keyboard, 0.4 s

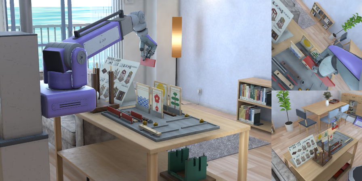R 50 283 2164, -14 98 -13, 74 19 65, 3, tips 15 39 122, 23 59 122, 6 55 123, -8 30 68, -17 31 60. Base. Camera 1399, 0 21 98, 100 1 0

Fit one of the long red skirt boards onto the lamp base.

> x3 B -25 58 0.1
